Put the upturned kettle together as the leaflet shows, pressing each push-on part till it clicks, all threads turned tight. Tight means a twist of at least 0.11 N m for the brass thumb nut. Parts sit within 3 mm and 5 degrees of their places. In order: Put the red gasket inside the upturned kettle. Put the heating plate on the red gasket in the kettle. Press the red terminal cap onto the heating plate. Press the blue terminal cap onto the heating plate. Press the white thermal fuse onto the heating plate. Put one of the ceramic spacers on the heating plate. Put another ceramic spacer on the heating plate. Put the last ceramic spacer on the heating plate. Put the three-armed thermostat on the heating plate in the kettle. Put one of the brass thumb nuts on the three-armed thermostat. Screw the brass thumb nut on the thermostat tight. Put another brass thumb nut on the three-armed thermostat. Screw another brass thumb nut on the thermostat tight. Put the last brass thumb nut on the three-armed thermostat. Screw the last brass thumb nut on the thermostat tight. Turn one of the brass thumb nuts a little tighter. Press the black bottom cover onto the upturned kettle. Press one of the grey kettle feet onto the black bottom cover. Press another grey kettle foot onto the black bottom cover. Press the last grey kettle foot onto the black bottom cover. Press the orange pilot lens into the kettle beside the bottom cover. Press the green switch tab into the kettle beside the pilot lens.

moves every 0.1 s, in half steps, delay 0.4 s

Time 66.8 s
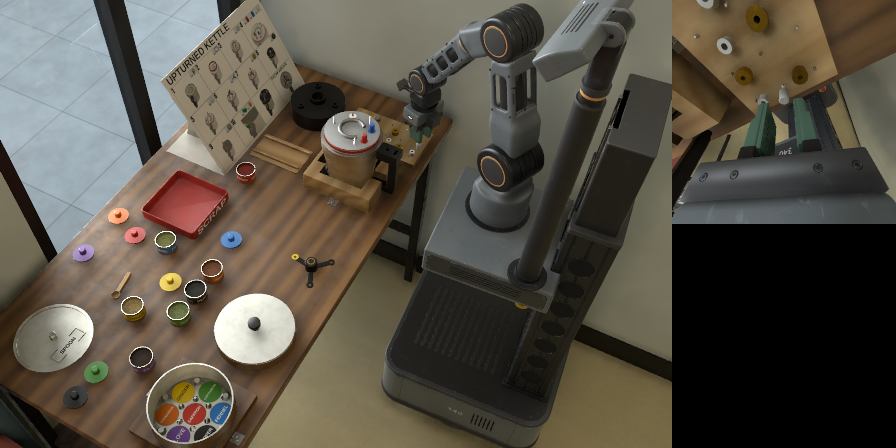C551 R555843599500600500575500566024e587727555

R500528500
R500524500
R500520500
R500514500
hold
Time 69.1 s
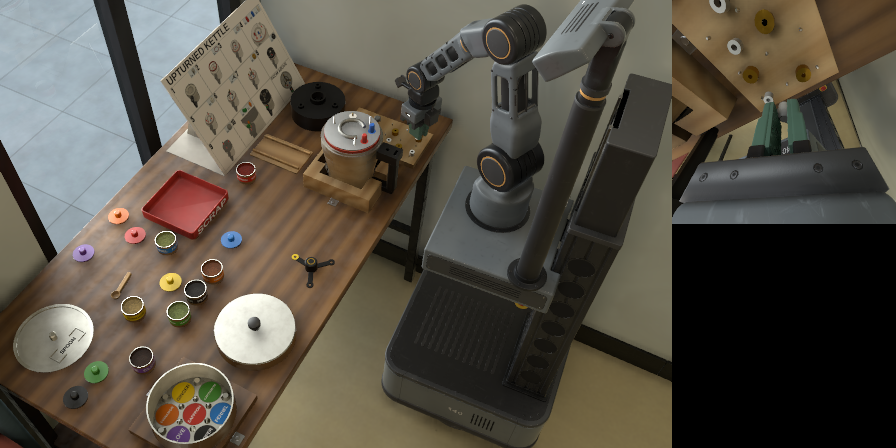C551 R553837599500600500576500565011e589726552

R443418488
R440420485
R438422485498498500500
R433424486
R430430485
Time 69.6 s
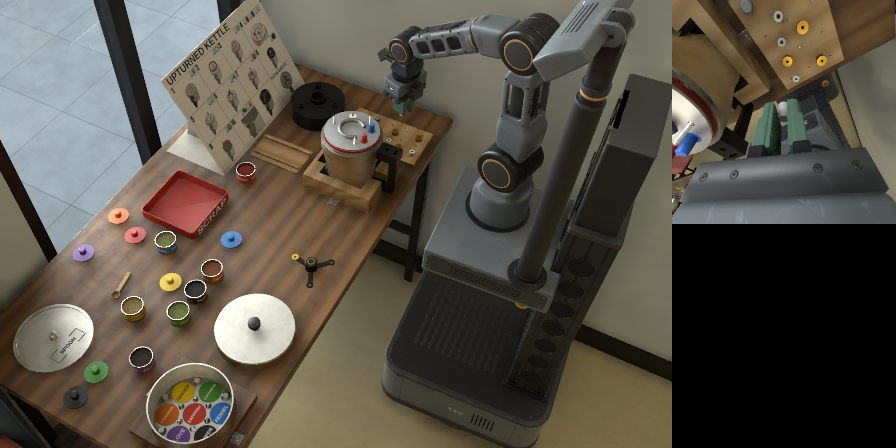C551 R539813595500600501575499566011e595725543

R430444485500498502500
R431466485
R446506487
R463542491
R480568497
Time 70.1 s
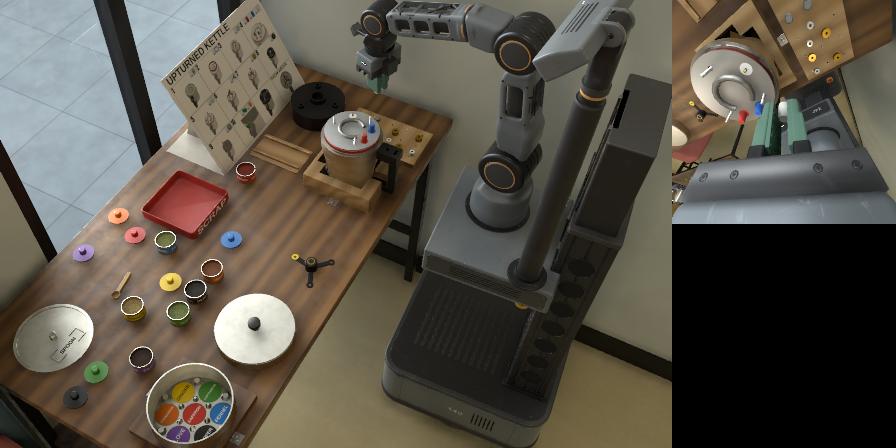C551 R522792591501600500575500566011e591725545

R492578500
R500562500
R502538500
R502516500
R500504500
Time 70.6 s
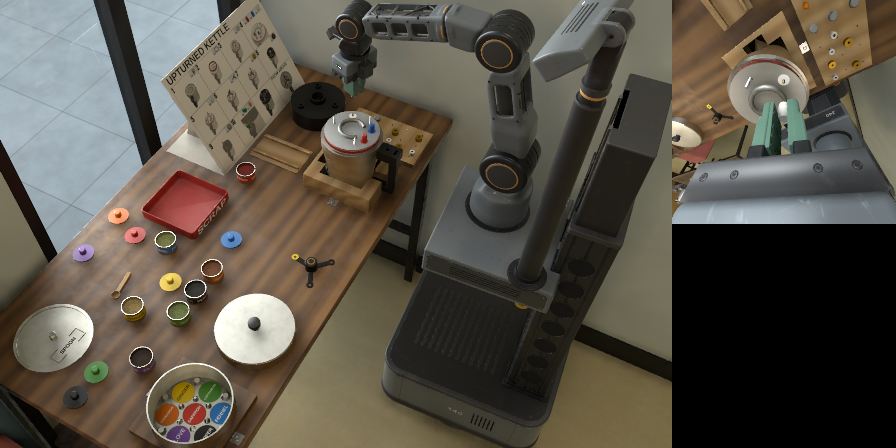C551 R509796588500600500574500567011e582727549

hold
hold
R500502500500500498500
R500506500
R500508500
R500508500
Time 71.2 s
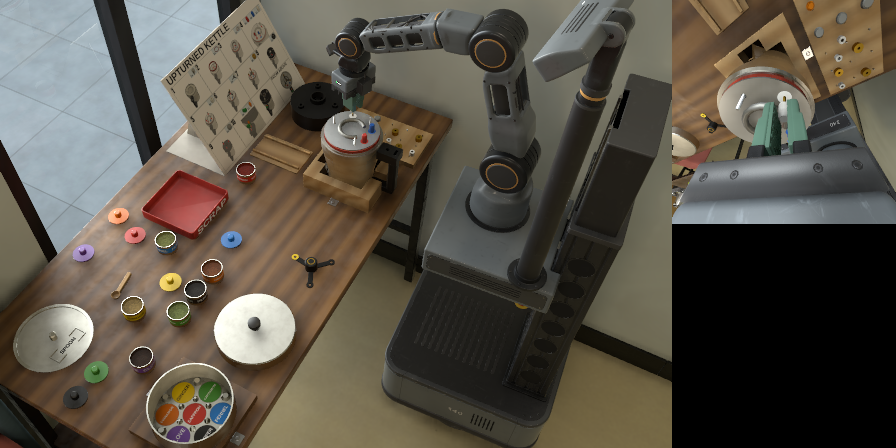C551 R509805588500600500574500567011e580728550

R500510500
R500512500
R500514500
R500514500
R500516500
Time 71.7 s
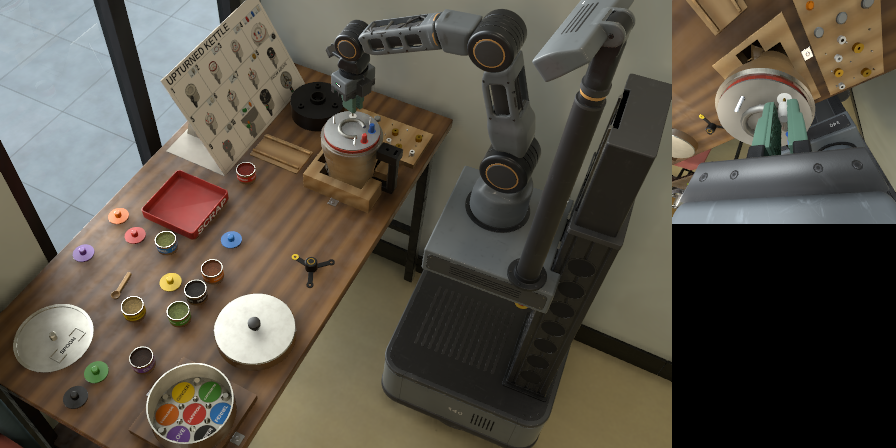C551 R509807588501600500574500567011e579728550

R500518500
R500522500
R500522500
R500518500
R500516500
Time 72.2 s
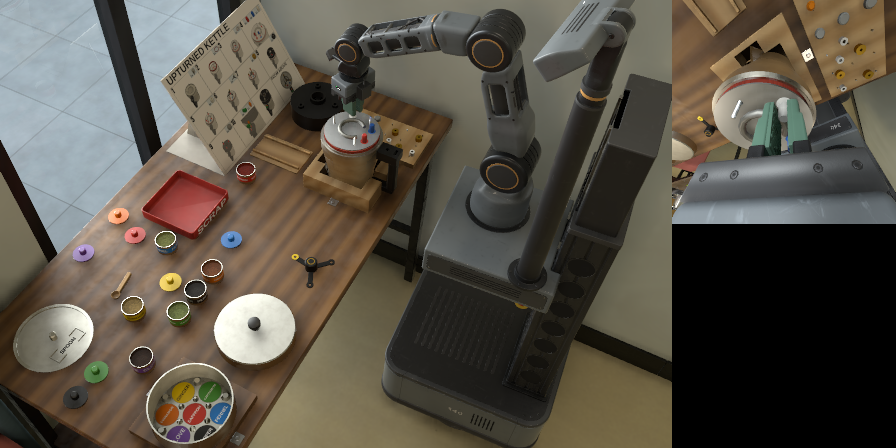C551 R509809588500600500574500567011e579728550

R500510500
R500502500
R500498500
R500494500
hold
hold
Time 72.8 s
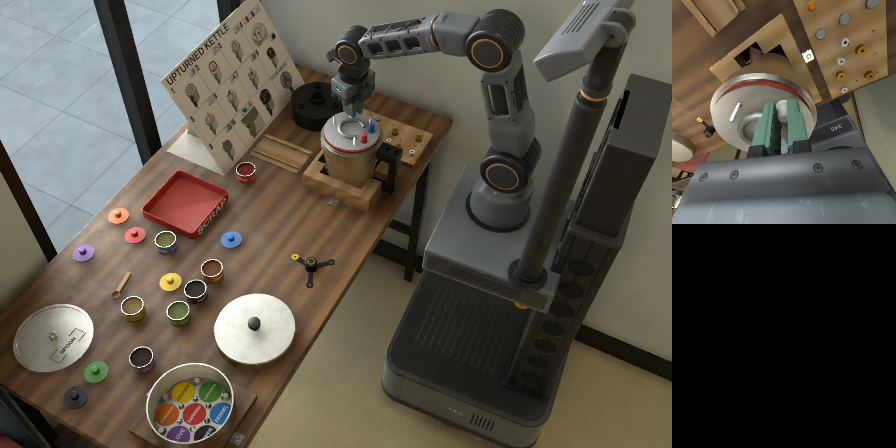C551 R509810588500600500574500567011e579728551

hold
hold
R500502500
R500504500500500500510
R500504500500500500506
hold
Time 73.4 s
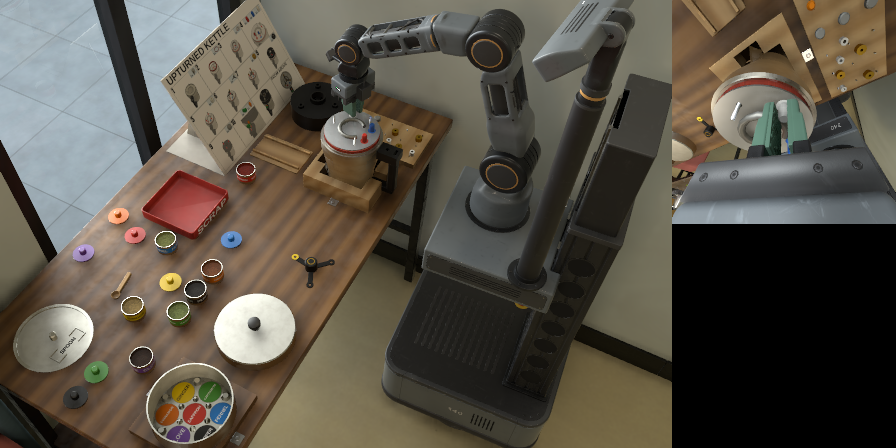C551 R509810588501600500574499567011e579728550

hold
hold
hold
R500496500
R500480500
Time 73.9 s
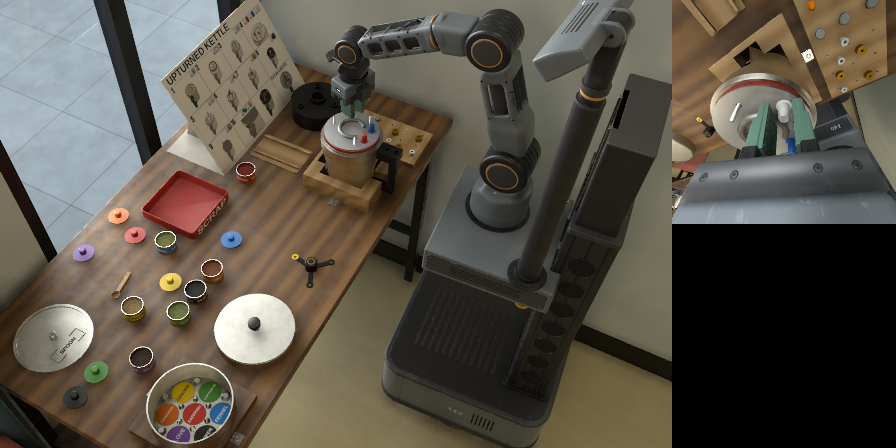C551 R509810588501600500574500567021e578728551

R502464500500500500505
R510450500500492500500
R522446501500480500500
R552450504500464500500
R581464507498448500500
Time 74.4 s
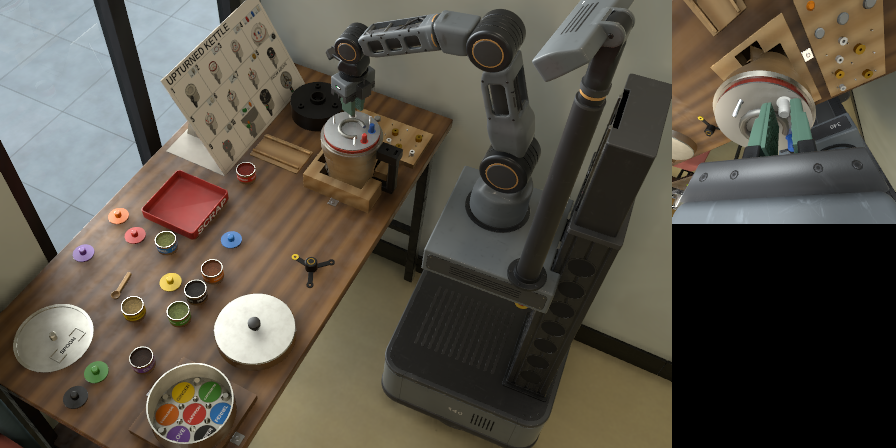C551 R509807588500600500574500567017e579728550

R597496509500438500500
R597530509500432498500
R587558507500428498500
R575578506500426500500
R558592506500428500500
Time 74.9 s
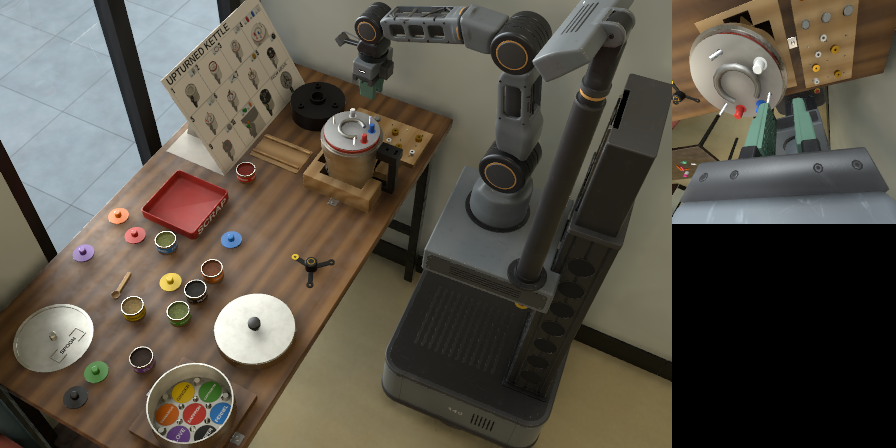C551 R523796589500600500549500587022e590725545

R544600505500430498500
R530604503500434498500
R520602501500444500500
R512594501500464500500
R504582501500482500500
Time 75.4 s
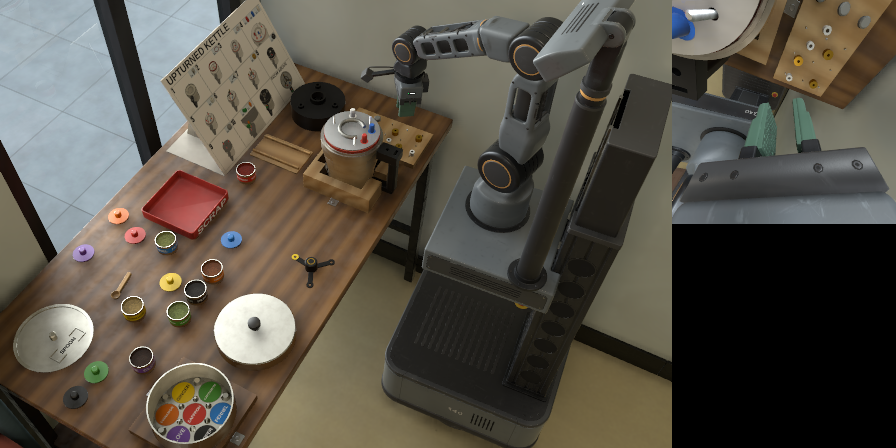C551 R543815591500600500483500599022e599725540

R500560500500492500500
R500538500
R500518500
R500506500
hold
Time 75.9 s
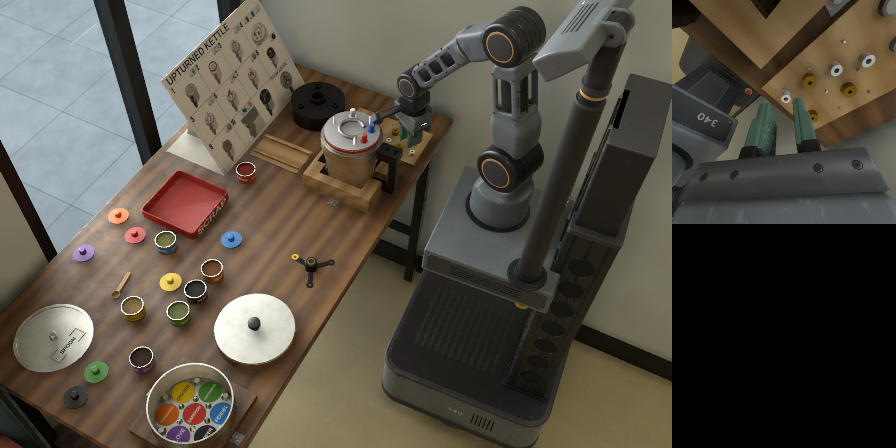C551 R547841592500600499449501586022e588726551

hold
R500512500502500500500
R500524500
R500528500
R500526500
R500520500
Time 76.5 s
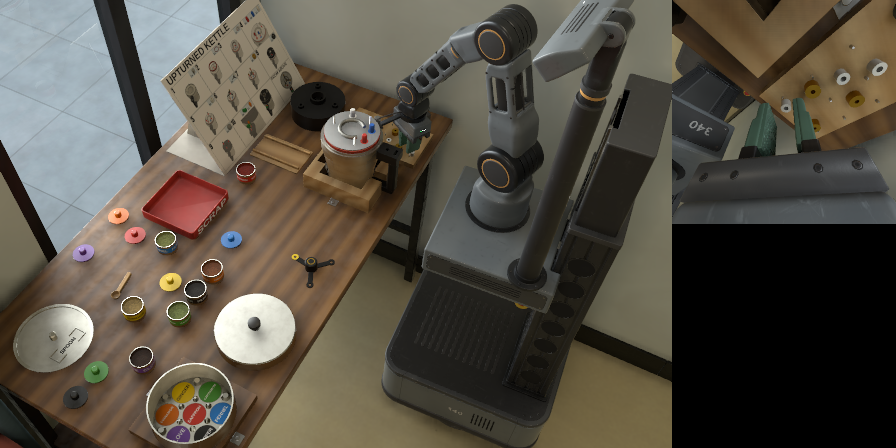C551 R547844592500600500448500586022e584727554

R500512500
R500506500
hold
hold
R500500500500502500478
